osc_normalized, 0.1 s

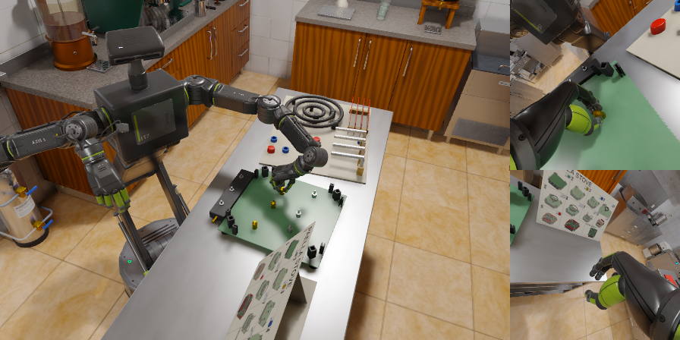R 440 -289 1166, 0 0 -100, 100 0 0, 28, tips 16 25 124, 24 69 125, 7 69 125, -10 41 66, -22 39 60. L 516 275 952, 0 -1 -100, 88 48 0, 8, tips 15 -34 124, 24 -57 125, 7 -57 125, -10 -42 56, -22 -42 51. Base. Camera 1245 -494 1948, -57 50 -65, 63 77 3

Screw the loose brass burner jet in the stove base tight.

[0.001, -0.003, -0.001, 0.000, 0.000, 0.000, 0.42, 0.000, 0.000, 0.000, 0.000, 0.000, 0.000, 0.000, 0.000, 0.000, 0.000, 0.000, 0.000, 0.000, 0.000, 0.000, 0.000, 0.000, 0.000, 0.001, 0.002, -0.207, 1.00, 0.000, 0.000, 0.000, 0.000, 0.000, 0.000, 0.000, 0.000, 0.000, 0.000, 0.000, 0.000, 0.000, 0.000, 0.000, 0.000, 0.000, 0.000]
